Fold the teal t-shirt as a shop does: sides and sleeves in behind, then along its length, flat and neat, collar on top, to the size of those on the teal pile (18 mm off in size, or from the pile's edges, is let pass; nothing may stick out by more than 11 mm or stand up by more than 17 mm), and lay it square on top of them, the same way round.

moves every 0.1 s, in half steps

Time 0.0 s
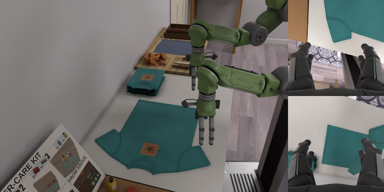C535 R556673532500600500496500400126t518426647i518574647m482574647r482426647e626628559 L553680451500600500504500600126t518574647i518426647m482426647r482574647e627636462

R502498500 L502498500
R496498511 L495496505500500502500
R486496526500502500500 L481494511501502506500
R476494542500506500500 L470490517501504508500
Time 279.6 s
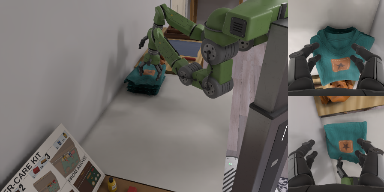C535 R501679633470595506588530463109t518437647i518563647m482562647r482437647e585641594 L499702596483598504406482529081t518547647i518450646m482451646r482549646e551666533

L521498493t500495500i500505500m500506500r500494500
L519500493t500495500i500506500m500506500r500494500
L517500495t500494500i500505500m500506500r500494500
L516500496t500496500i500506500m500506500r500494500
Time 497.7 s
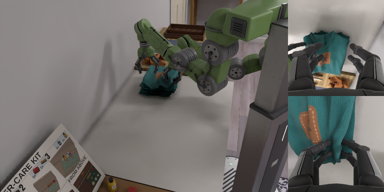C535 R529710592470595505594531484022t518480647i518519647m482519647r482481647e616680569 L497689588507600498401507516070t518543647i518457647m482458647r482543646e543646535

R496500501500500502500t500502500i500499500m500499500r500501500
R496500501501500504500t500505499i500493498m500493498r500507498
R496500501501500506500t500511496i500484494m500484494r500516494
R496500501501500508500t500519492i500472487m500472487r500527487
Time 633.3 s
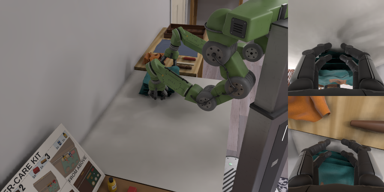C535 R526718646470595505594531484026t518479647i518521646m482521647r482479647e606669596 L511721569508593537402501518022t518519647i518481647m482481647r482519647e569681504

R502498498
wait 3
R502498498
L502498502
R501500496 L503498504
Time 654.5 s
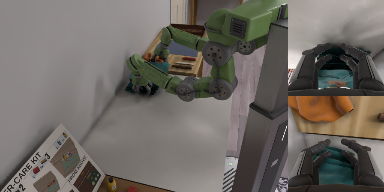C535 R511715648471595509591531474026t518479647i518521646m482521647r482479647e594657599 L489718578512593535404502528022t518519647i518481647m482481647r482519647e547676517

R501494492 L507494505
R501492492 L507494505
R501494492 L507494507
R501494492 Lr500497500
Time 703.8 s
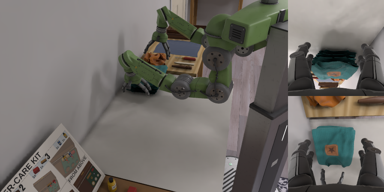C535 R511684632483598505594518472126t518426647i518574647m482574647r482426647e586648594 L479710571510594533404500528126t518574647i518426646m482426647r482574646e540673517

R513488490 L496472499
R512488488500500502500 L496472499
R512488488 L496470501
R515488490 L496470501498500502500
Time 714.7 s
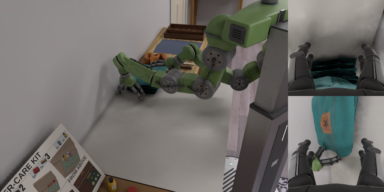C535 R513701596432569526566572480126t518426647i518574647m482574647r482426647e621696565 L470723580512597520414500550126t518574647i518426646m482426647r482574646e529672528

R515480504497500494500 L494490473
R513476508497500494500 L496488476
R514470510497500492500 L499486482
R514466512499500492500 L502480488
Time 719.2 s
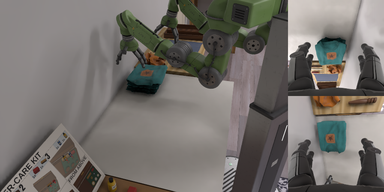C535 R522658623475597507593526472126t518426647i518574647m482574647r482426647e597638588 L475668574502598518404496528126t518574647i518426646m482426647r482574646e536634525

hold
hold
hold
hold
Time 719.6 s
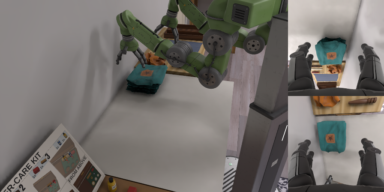C535 R522658623475597507592526472126t518426647i518574647m482574647r482426647e597638588 L475668574502598518404496528126t518574647i518426646m482426647r482574646e536634525

hold
hold
hold
hold
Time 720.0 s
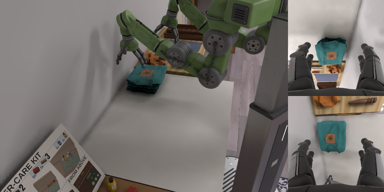C535 R522658623475597507592526472126t518426647i518574647m482574647r482426647e597638588 L475668574502598518404496528126t518574647i518426646m482426647r482574646e536634525

done
